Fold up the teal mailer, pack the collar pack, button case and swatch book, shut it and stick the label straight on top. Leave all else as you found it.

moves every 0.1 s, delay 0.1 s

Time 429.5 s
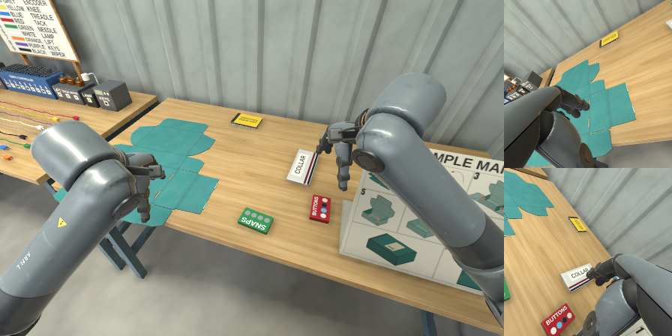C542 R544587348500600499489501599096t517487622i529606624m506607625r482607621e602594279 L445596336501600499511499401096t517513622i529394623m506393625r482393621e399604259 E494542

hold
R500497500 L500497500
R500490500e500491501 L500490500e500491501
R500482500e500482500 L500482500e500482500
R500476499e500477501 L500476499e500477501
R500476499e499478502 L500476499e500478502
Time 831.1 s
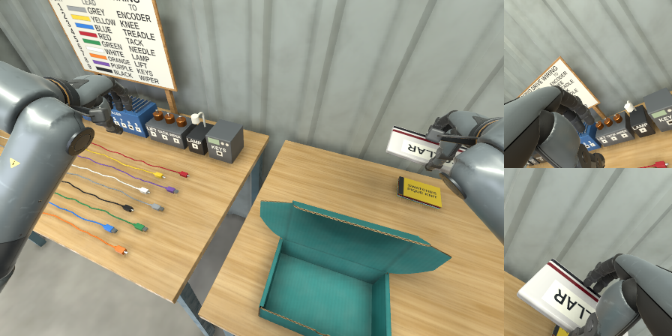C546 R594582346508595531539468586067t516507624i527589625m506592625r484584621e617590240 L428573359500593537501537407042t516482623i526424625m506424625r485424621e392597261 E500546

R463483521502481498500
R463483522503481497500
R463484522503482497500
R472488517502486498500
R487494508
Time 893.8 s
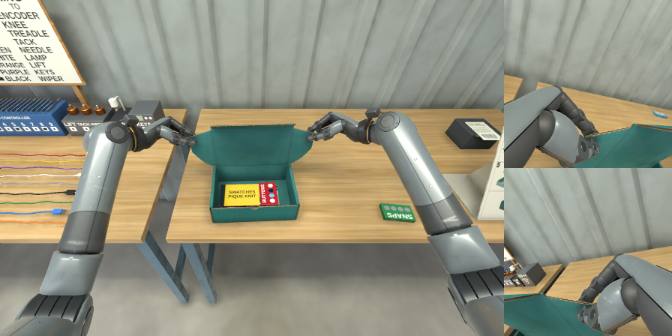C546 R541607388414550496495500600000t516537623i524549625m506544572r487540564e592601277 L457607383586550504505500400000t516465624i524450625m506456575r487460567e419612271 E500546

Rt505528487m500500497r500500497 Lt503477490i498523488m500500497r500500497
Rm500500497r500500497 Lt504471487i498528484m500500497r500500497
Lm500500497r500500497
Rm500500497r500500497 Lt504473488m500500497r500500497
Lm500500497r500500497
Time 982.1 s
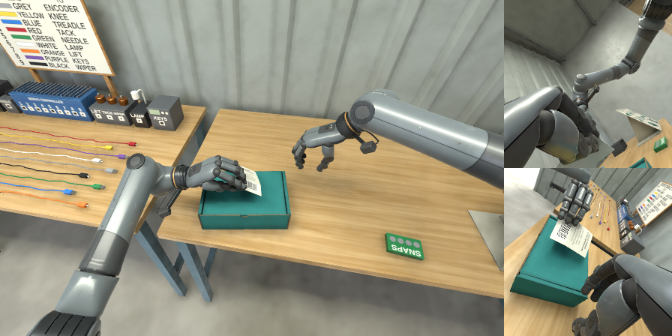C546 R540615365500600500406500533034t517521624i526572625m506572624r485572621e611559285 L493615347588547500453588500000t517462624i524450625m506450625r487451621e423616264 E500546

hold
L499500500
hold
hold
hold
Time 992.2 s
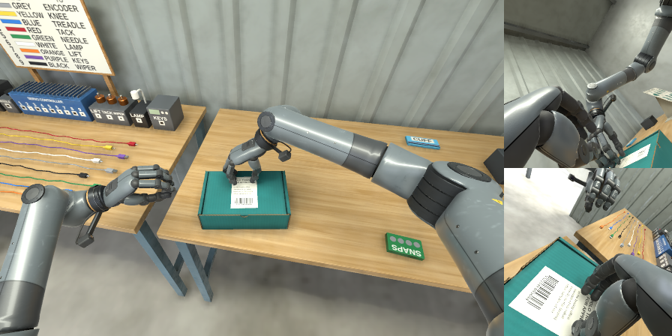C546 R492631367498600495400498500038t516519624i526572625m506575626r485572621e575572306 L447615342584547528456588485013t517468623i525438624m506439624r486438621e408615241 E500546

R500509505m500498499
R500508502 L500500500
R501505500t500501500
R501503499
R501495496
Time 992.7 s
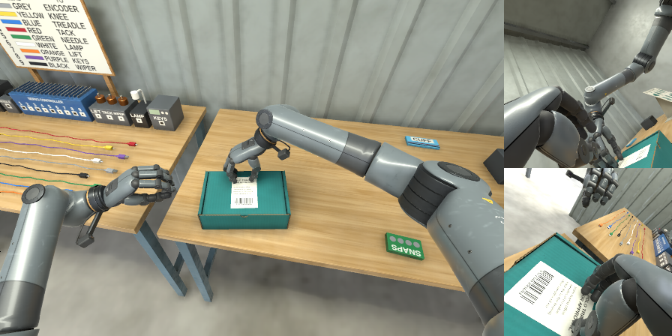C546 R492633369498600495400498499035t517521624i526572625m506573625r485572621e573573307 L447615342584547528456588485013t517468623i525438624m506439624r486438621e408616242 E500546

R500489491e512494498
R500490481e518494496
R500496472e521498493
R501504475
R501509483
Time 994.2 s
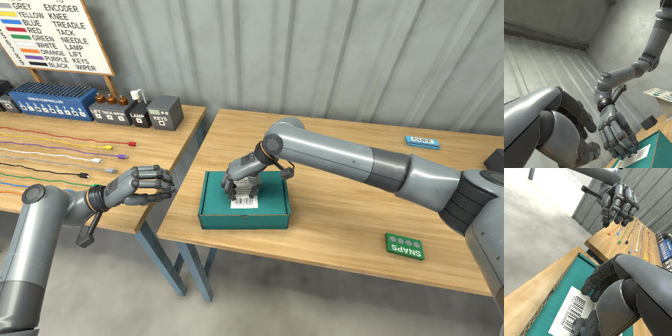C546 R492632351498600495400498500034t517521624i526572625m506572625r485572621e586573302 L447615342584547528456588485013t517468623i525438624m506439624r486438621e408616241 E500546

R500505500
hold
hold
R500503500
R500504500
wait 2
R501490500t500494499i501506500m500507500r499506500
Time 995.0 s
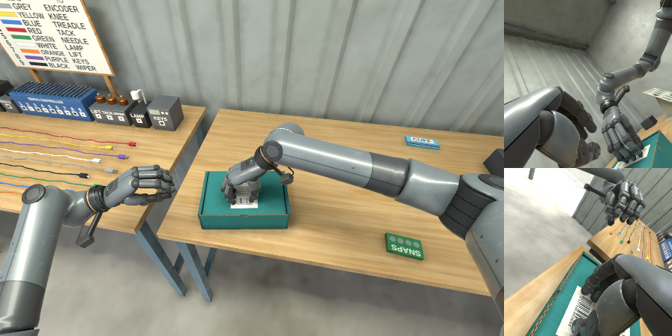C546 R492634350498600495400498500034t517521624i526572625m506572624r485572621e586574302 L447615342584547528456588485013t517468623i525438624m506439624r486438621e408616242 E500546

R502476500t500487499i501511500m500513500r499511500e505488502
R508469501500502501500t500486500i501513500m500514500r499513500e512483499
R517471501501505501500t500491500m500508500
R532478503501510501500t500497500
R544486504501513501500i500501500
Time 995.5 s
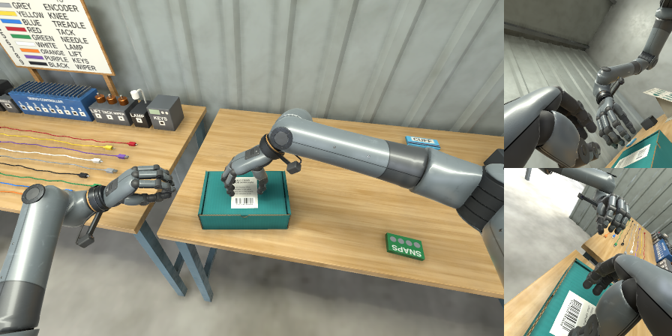C546 R496622350498600495400498503062t517508623i527585625m506586625r484585621e592568300 L447615342584547528456588485013t517468623i525438624m506439624r486438621e408616241 E500546

R549490504501515501500
R549491504502515501500
R549491504502515501500
R549490503501514501500e528481469
R549490504501514501500
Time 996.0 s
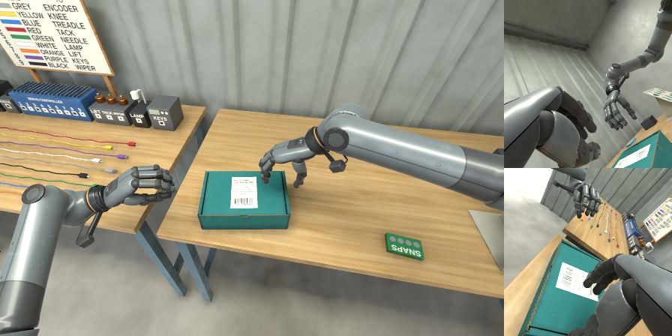C546 R524616353495600500406495532063t517507623i527586625m506587625r484586621e613559282 L447615342584547528456588485013t517468623i525438624m506439624r486438621e408616241 E500546

R549490504501515501500
R548491504502515501500
R545491504502514501500
R528495502501508501500
hold
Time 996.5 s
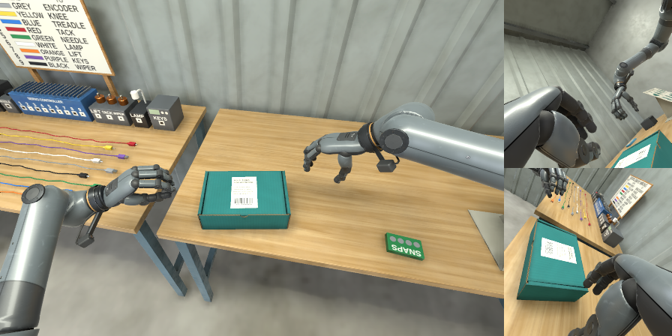C546 R547611355493600505417492555063t517507623i527586625m506587625r484586621e621551269 L447615342584547528456588485013t517468623i525438624m506439624r486438621e408616241 E500546

hold
hold
hold
hold
L497495496t500507500i501493500m500493500r499493500
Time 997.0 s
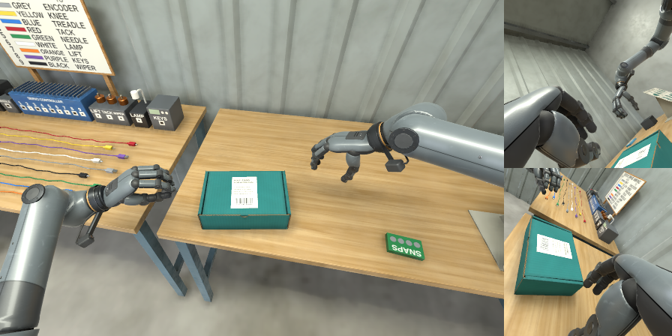C546 R550610355493600505418491556063t517507623i527586625m506587625r484586621e622550267 L447615342584547528456588485013t517468623i525438624m506439624r486438621e408615241 E500546

L493490493t500513500i501488500m500487500r499491500
L491488491t500517500i502484500m500486500r499486500
L491489491t500518500i502483500m500485500r498483500
L492489491t500513500i501487500m500487500r499485500
L492488491
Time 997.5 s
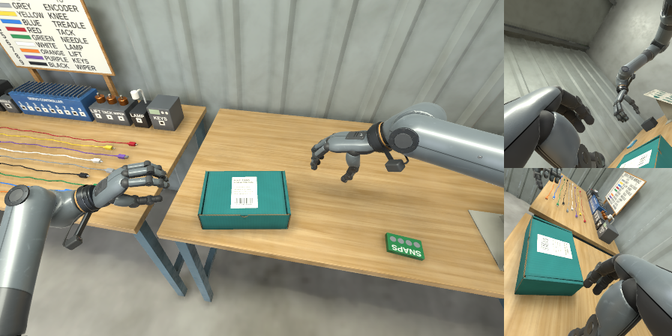C546 R550610355493600505418491556063t517507623i527586625m506587625r484586621e622550267 L443610338584547529456588485047t517485623i526421624m506423624r485423621e406615238 E500546

L492489491
L492489492
L495493495
hold
hold
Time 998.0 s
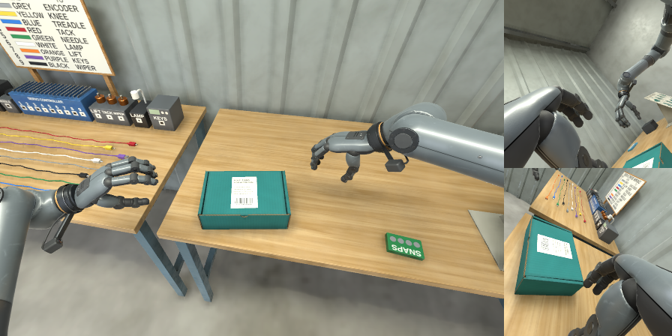C546 R550610355493600505418491556063t517507623i527586625m506587625r484586621e622550267 L439605334584547529456588485062t517492623i527414624m506414624r484414621e404614235 E500546

hold
hold
hold
hold
hold
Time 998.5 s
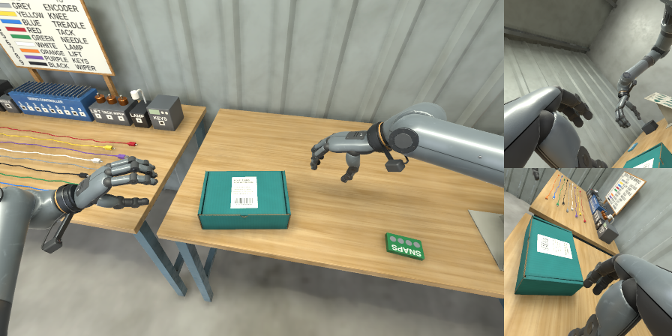C546 R550610355493600505418491556063t517507623i527586625m506587625r484586621e622550267 L439605334584547528456588485062t517493623i527414624m506414624r484414621e404614235 E500546

hold
hold
hold
hold
hold
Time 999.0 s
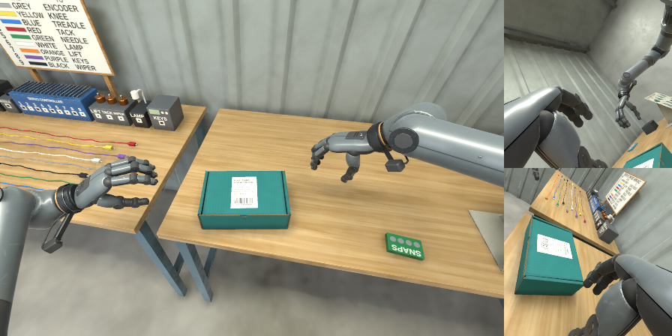C546 R550610355493600505418491556063t517507623i527586625m506587625r484586621e622550267 L439605334584547528456588485062t517493623i527414624m506414624r484414621e404614235 E500546

done
